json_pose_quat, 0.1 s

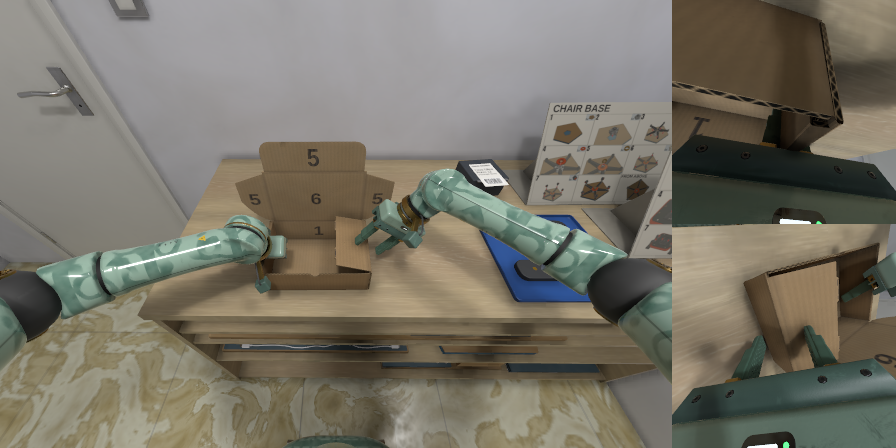R 533 -82 82, 0 57 -82, 1 82 57, 55. L 550 170 27, 50 1 -87, -1 100 0, 9. Base. Head 0 48. Camera 163 0 565, 67 0 -74, 0 -100 0
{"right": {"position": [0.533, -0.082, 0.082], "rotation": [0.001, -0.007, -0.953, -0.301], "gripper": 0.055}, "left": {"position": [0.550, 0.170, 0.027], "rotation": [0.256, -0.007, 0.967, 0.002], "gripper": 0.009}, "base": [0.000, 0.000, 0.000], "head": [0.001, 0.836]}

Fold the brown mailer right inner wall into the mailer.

{"right": {"position": [0.533, -0.062, 0.083], "rotation": [0.001, -0.007, -0.980, -0.200]}, "left": {"position": [0.550, 0.168, 0.025], "rotation": [0.263, -0.007, 0.965, -0.002], "gripper": 0.000}}
